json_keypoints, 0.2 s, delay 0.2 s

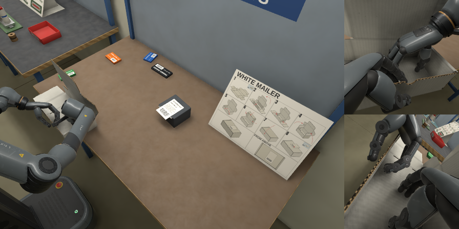R 401 -31 879, 1 0 -100, 9 100 0, 54, tips 17 10 124, 27 81 125, 6 81 125, -16 81 121. L 324 13 908, -4 -70 -71, -100 -2 8, 20, tips 17 -26 123, 25 -63 124, 6 -63 125, -14 -62 120. Base. Camera 285 -877 1811, 42 46 -78, 74 -68 0
{"right": {"points": [400.5, -30.8, 999.0, 397.7, -67.3, 878.9, 404.7, 6.2, 879.1], "thumb": [16.6, 10.4, 124.0], "index": [26.6, 80.7, 124.8], "middle": [5.6, 80.7, 124.7], "ring": [-15.6, 81.1, 121.2]}, "left": {"points": [329.0, 97.4, 992.6, 304.0, 12.5, 909.2, 343.9, 13.3, 906.0], "thumb": [16.5, -26.5, 123.5], "index": [25.0, -63.2, 124.4], "middle": [5.6, -62.9, 124.7], "ring": [-14.0, -62.4, 119.8]}, "base": [0.0, 0.0, 0.000]}

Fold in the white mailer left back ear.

{"right": {"points": [399.8, -35.1, 985.0, 397.8, -60.9, 864.6, 402.9, -5.4, 865.5], "thumb": [17.6, 20.9, 123.2], "index": [26.6, 76.0, 124.5], "middle": [5.6, 78.7, 124.3], "ring": [-15.6, 81.7, 121.1]}, "left": {"points": [334.3, 136.1, 1026.0, 303.8, 52.0, 942.2, 353.2, 52.2, 938.7], "thumb": [16.6, -24.1, 123.5], "index": [25.2, -67.3, 124.4], "middle": [5.6, -67.5, 124.6], "ring": [-14.3, -69.4, 120.8]}}
